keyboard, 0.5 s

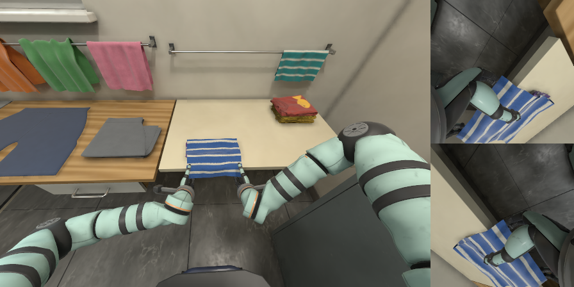R 102 521 315, -18 1 98, 0 100 -1, 63, tips 13 1 105, 18 77 105, 4 78 105. L -96 520 307, 10 1 99, 0 -100 1, 63, tips 13 -1 104, 18 -77 105, 4 -78 105. Base. Head -3 34. Camera 1272, 1 74 67, 100 -1 0

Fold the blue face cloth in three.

R> r1 s3 x10 thumb 0 5 0 index 0 -7 0 middle 0 -5 0 L> s3 x11 thumb 0 -6 0 index 0 4 0 middle 0 5 0
